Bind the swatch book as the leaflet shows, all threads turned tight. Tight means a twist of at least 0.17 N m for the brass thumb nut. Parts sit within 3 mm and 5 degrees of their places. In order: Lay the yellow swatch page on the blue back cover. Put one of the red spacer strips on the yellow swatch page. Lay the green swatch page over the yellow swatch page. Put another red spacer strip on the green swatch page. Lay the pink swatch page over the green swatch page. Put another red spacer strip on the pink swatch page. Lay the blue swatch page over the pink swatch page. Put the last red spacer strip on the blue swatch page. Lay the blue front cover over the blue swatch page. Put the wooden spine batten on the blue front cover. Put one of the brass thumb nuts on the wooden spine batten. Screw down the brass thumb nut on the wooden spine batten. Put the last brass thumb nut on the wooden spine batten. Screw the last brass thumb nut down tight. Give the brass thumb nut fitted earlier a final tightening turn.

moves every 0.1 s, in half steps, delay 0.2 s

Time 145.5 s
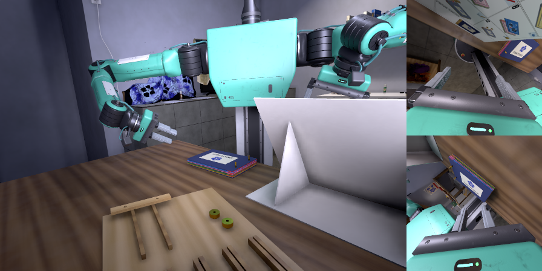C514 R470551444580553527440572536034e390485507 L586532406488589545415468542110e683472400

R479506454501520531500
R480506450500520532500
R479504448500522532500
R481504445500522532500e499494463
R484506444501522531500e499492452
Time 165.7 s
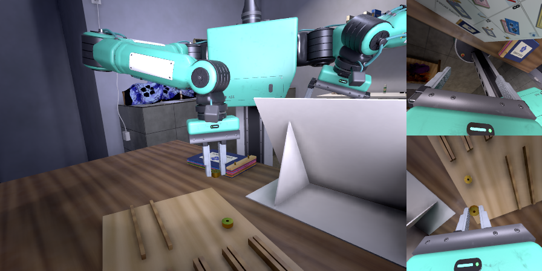C514 R506556373500600500401500484022e430475419 L586533406488589545415468542110e683472400

R532504607
R532502607
R532502607500500500500e510502491
R531502605e517502486 Le497496497
R531502604e520506483
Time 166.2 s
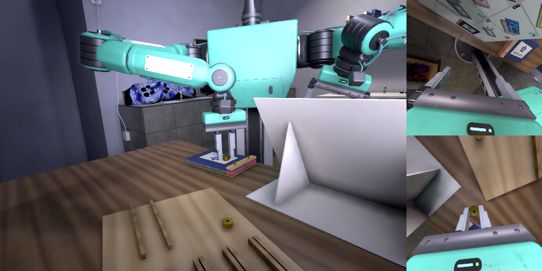C514 R515556401500600500401500484022e428476421 L586533406488588545415468541110e683473400

R526506597
R519510567
R511522541
R504516520
R502508512
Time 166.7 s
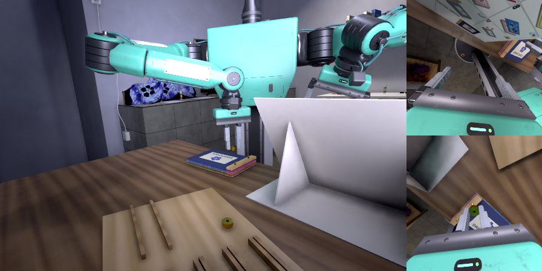C514 R523559426500600500401500484022e434480416 L587533406488589545415468542110e683471400

R500504506
hold
hold
hold
hold
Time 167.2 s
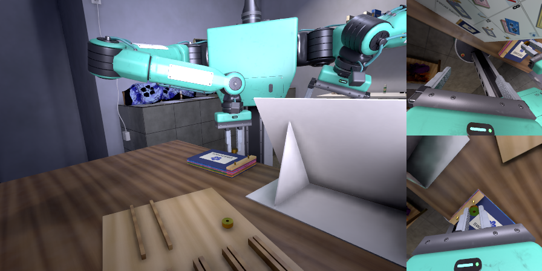C514 R523561428500600500401500484022e435481416 L586533406488589545415468542110e683471400

R501512502
R502524499
R502530499
R502528499
R500522500
R498514501
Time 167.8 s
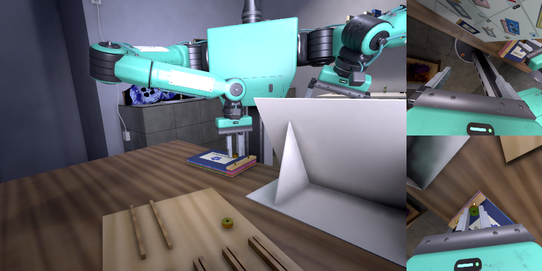C514 R524566428500600500401500484022e436485415 L586533406488589545415468541110e683471400

R499508503
R499506503e499496498
R498508501e504500499
R500506500
hold
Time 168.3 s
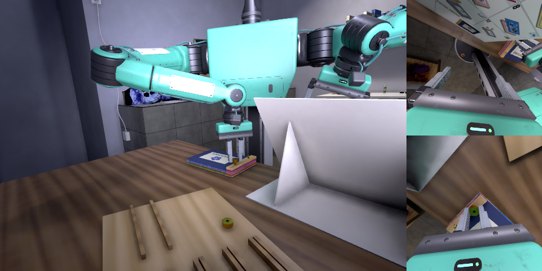C514 R524570427500600500401500484022e436487415 L586533406488589545415468541110e683472400

R499500503
hold
hold
R499498503500524500504
R499498503500552500500
R499498503499578498500e491528511
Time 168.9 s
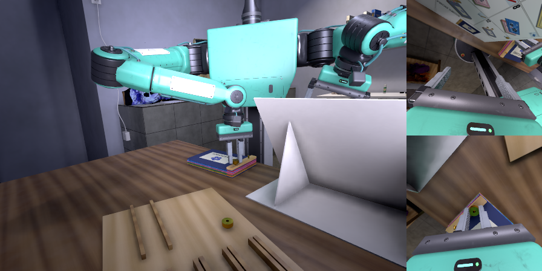C514 R524570427500600500401500485022e436488415 L587533406488589545415468541110e683472400

R499500503499592498500
R499500503500600500500
R499500503499600498500e488540516
R499500503499584498500
R499502503500562500512
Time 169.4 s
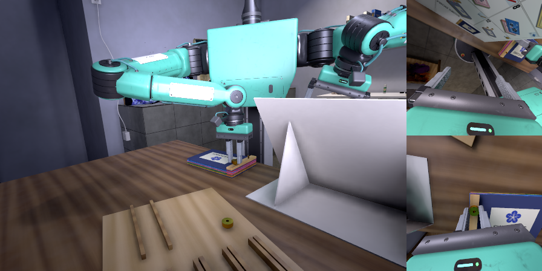C514 R524571427500600500419500559022e434496418 L586533406488589545415468541110e683472400

R499500503500512500500
R499500503500462500500e501484496
R501498502500424500500
R501498502500406500500e508456485
R501498502500400500500
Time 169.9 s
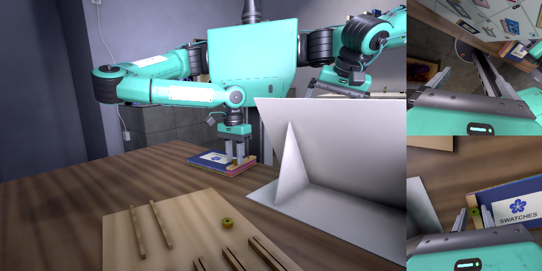C514 R524571427500600500423500563034e434498419 L586532406488589545415468542110e683472400

R501496502500398500500
R499496503500396500500e511458488
R499498503500398500500
R499498503498412501500
R499500503498436501484e510476493
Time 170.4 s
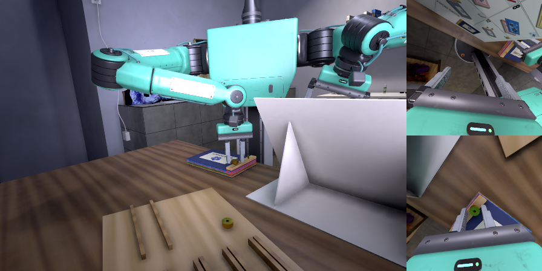C514 R524570427500600500401500485034e436489415 L586532406488589545415468542110e683472400

R499498503500488500500
R501498502502538499500
R499498503500576500500e488532510
R498500501499594498493e487532512
R498500501499604498504
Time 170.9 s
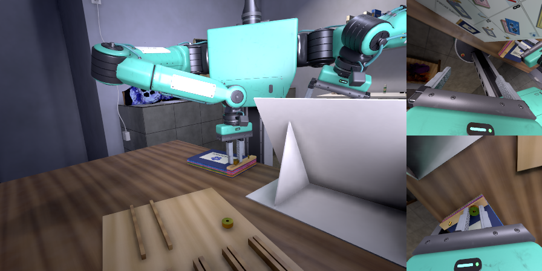C514 R524570427500600500403500477023e437487415 L586532406488589545415468541110e683472400

R499500503499604498500
R499500503499602498500e488542516
R499502503499600498500
R499502503499588498500
R499502503499562498512e493522511
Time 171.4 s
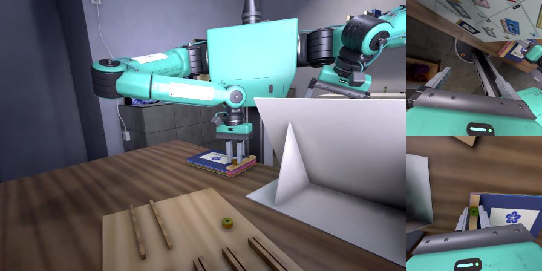C514 R524571427500600500425500566022e433498419 L587533406488589545415468541110e683472400

R499500503500512500500
R501498502500462500500
R501498502500424500500
R501498502500404500500e508462487
R499496503500398500500
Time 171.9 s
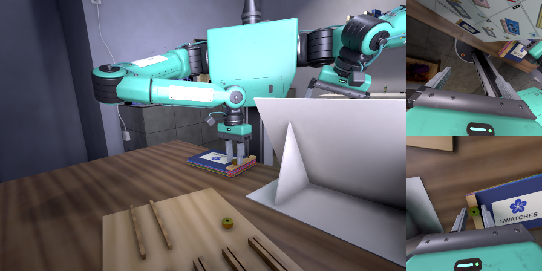C514 R524571427500600500423500564034e433498419 L586533406488589545415468541110e683472400

R499496503500398500500e510454486
R499498503501398502500
R501498502499400503500
R501498502500412500500e512466490
R499500503500436500484
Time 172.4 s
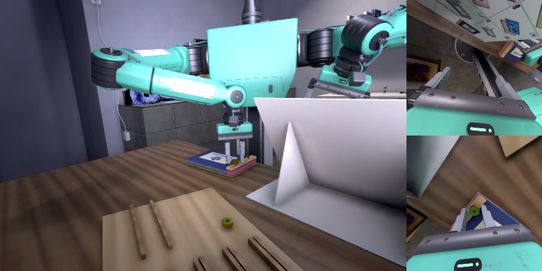C514 R524570427499600500403499476034e437487415 L586533406488589545415468542110e683472400

R498500501500488500500
R499500503499538498500
R499498503499576498500e485528511
R499500503499594498500
R499500503499602498493e486540515
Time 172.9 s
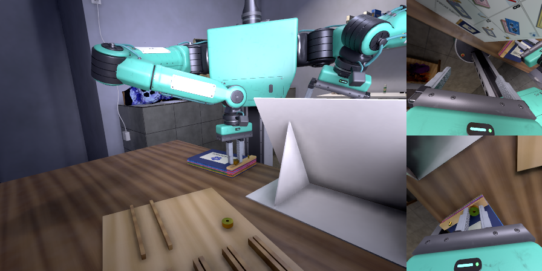C514 R524571427500600500402500478023e437487415 L586533406488589545415468541110e683472400

R499500503499604498504
R499500503501604497500e488538516
R499500503501600497500
R498502501500586500500
R499502503500562500511
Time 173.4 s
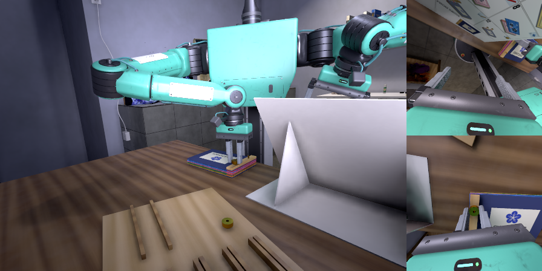C514 R524571427500600500425500566023e433498419 L586533406488589545415468541110e683472400

R499500503500512500500
R499498503500462500500e502480493
R500496500500426500500
R501498502500406500500e510456484
R501498502498398501500
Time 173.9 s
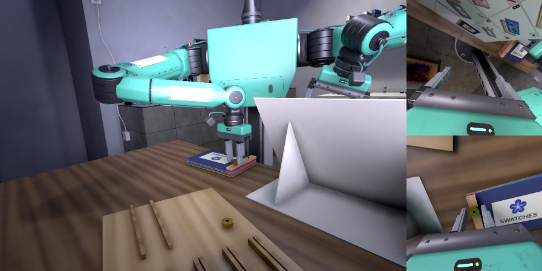C514 R523571427500600500429500570034e433499419 L586533406488589545415468541110e683472400

R499496503498396501500
R499498503500396500500e513458488
R499498503501398502500
R501498502501414502500
R501498502500438500484
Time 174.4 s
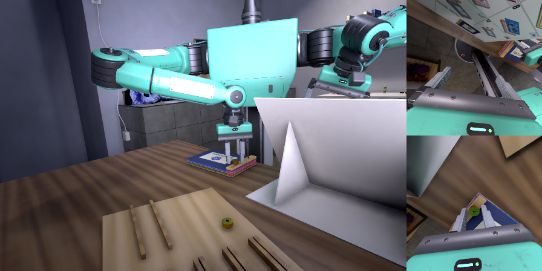C514 R524571427500600500403500475034e437486415 L586533406488589545415468542110e683472400

R499500503499488498500
R499500503499538498500e494514506
R497500503500576500500
R497500503500596500492e487538512
R499500503499604498500
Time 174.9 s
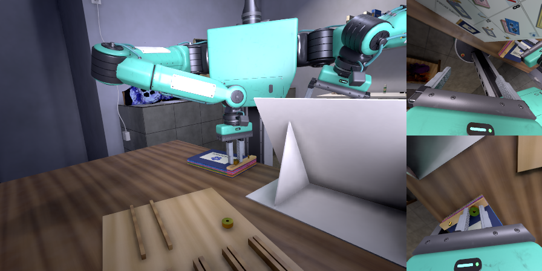C514 R524570427500600500405500469024e437485414 L586532406488589545415468541110e683472400

R499502503499604498500e486540515
R499502503499604498500
R499502503501600497500e486538517
R499502503501586497500
R499502503499566498500
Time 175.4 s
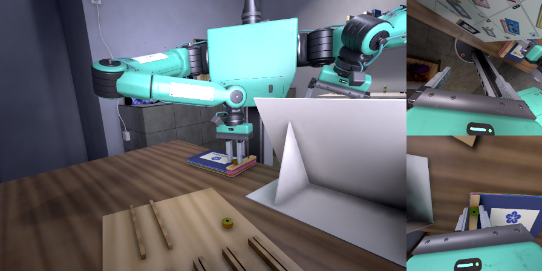C514 R524571427500600500425500566024e434498418 L586533406488589545415468541110e683472400

R499502503500538500500
R499502503500514500500
hold
hold
R499498503500500500500
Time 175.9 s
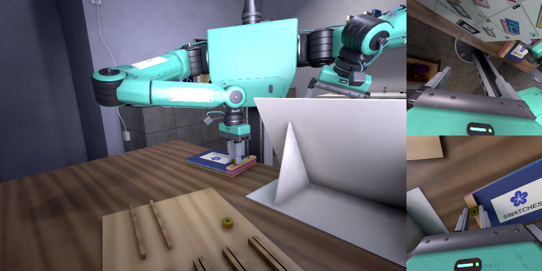C514 R524571427500600500449500586024e433502420 L586533406488589545415468541110e683472400

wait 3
R499500503500474500510
R499500503500444500500
R501500502500420500500e507468487
R501498502500406500500
R500498500498398501500e508456485
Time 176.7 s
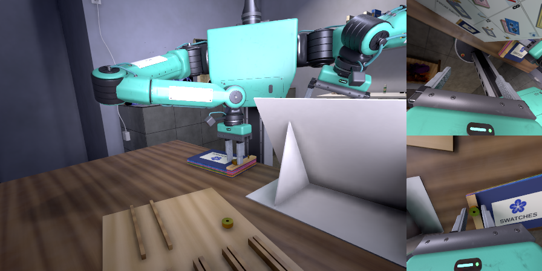C514 R524571427500600500428500570034e433500420 L586533406488589545415468542110e683472400

R499498503498398501500
R499498503500398500500
R499498503501400502500e513462488
R499498503500412500500
R501498502500438500485e510474493
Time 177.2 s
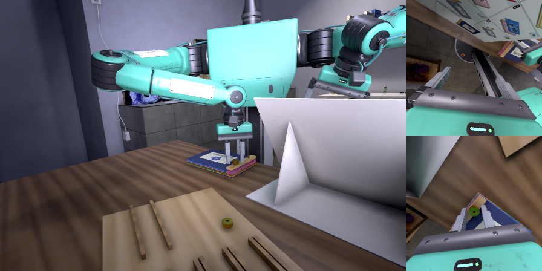C514 R524571427500600500403500475034e436488415 L586533406488589545415468542110e683472400

R499500503500488500500
R499500503500538500500
R498500501499574498500e487526511
R498500501499594498492
R498500501500604500500
